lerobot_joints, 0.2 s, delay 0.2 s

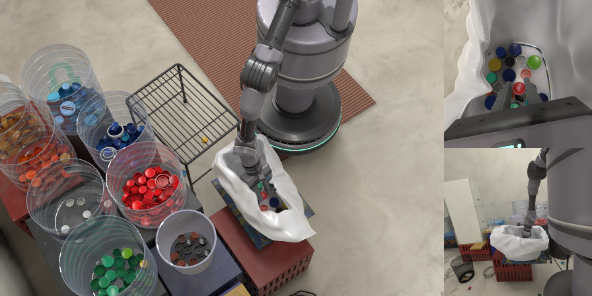R joints -29 108 59 73 26 28, 392 311 346, -5 40 -91, 99 11 0, 29. Torso joints 20. Camera 875 903 2199, -22 -41 -89, -83 56 -5
{"j1.pos": -28.9, "j2.pos": 107.5, "j3.pos": 58.9, "j4.pos": 73.5, "j5.pos": 25.8, "j6.pos": 28.5, "grip.pos": 27, "t1.pos": 20.0}

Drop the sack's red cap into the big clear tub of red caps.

{"j1.pos": -23.1, "j2.pos": 102.8, "j3.pos": 67.8, "j4.pos": 78.2, "j5.pos": 26.4, "j6.pos": 16.9, "grip.pos": 25, "t1.pos": 20.1}
